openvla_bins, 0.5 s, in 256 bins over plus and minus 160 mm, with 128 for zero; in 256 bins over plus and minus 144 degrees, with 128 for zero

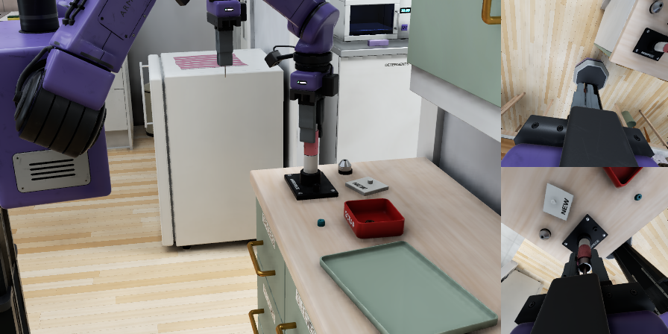R 114 -64 1139, 2 93 36, -46 33 -82, 26. L -54 -227 1276, 2 93 36, 29 34 -89, 5. Base. Camera 467, -2 -93 -36

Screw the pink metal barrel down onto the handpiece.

127 128 128 127 88 112 111 128 128 128 128 128 128 0 128 128 128
